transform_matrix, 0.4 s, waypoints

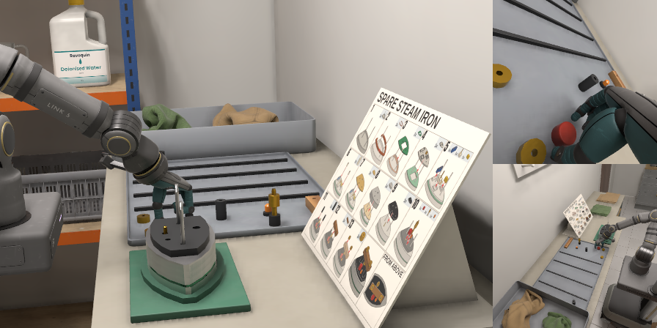R 407 -102 24, -1 0 -100, 86 51 0, 27, tips 13 12 104, 13 66 105, 5 37 63. Base. Camera 355 -1471 467, 13 96 -24, 99 -15 -4
matrix: -0.507 0.862 -0.006 0.407 0.862 0.507 0.003 -0.102 0.006 -0.004 -1.000 0.024; gripper: 0.027; thumb: 0.013 0.012 0.104; index: 0.013 0.066 0.105; middle: 0.005 0.037 0.063
base: 0.000 0.000 0.000

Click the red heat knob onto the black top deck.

matrix: -0.507 0.862 -0.006 0.407 0.862 0.507 0.002 -0.101 0.005 -0.004 -1.000 0.021; gripper: 0.025; thumb: 0.013 0.015 0.104; index: 0.013 0.064 0.105
